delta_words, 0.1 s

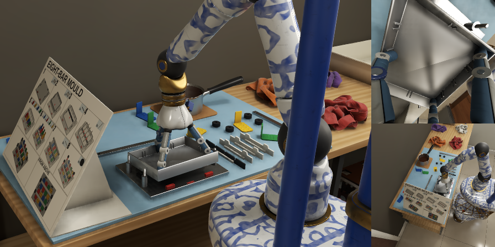R 0 640 1190, 7 99 -9, 57 -12 -81, 142, tips 0 -83 142, 81 46 143, -78 45 145. Base. Camera 701, 2 41 91, 100 -4 0

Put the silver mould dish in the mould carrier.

R left 1 down 5 away 1 tipaway 0t500455465i511521475m487523474 B500500500
